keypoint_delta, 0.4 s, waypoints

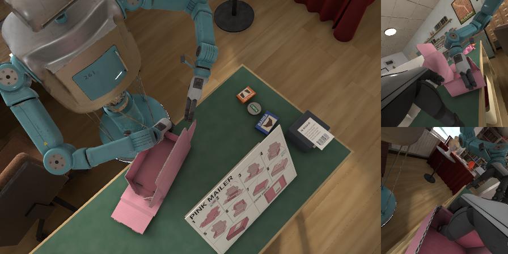R -201 1119 426, 0 100 0, 57 0 82, 4, tips 14 36 123, 18 53 124, 4 56 124. L -93 1036 501, -26 91 -33, 10 36 93, 96, tips 15 12 123, 21 -106 124, 4 -106 126. Base. Camera 1949, -8 92 37, 100 9 0

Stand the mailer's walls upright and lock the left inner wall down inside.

R500500500503500504497500496t503524490i501484492m501491496 L497491501553506474493492496t500500500i500500500m500500500 B500500500
